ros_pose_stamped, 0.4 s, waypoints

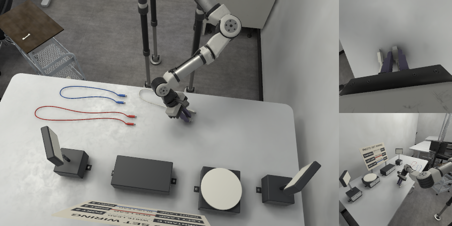R 718 150 18, 16 57 -81, 96 -28 -1, 16. Base. Camera 1246 122 1089, -45 -5 -89, -13 99 1
pose: {position: {x: 0.7179, y: 0.1505, z: 0.0181}, orientation: {x: -0.761, y: -0.570, z: -0.244, w: 0.189}}
gripper: {position: 0.0160}
base: {forward: 0.0000, left: 0.0000, turn_left: 0.000}

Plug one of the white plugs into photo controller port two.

pose: {position: {x: 0.7586, y: 0.1271, z: 0.0767}, orientation: {x: -0.842, y: -0.443, z: -0.272, w: 0.148}}
gripper: {position: 0.0077}
base: {forward: 0.0000, left: -0.0001, turn_left: 0.000}
